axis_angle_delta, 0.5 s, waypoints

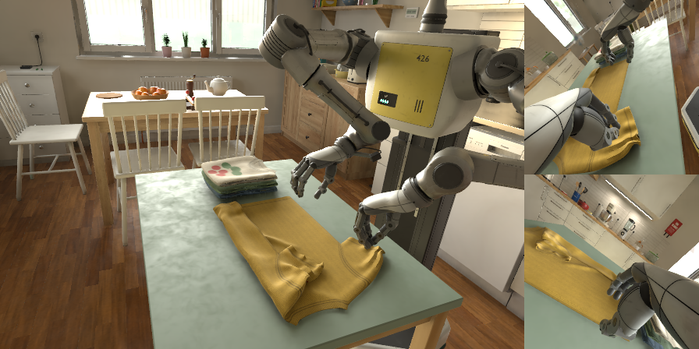R 441 -29 63, 29 -8 -95, 92 -25 30, 46, tips 14 20 134, 25 81 135, 6 82 135, -11 82 132. L 457 203 49, 0 0 -100, -44 90 0, 0, tips 19 -49 131, 25 -59 136, 6 -55 134, -11 -58 132. Camera 1066 560 489, -56 -72 -41, -80 59 5

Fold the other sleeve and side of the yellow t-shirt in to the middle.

right position: 0.0 0.0 0.0; gripper: 4.5; thumb: 0.0 0.0 0.0; index: 0.0 0.0 0.0; middle: 0.0 0.0 0.0; ring: 0.0 0.0 0.0
left position: 0.0 -0.2 -0.3; rotation: 0.00 -0.01 1.00 10.3; gripper: 1.3; thumb: -0.2 1.3 0.3; index: 0.0 -0.5 0.1; middle: 0.0 -0.9 0.2; ring: 0.0 -0.6 0.0
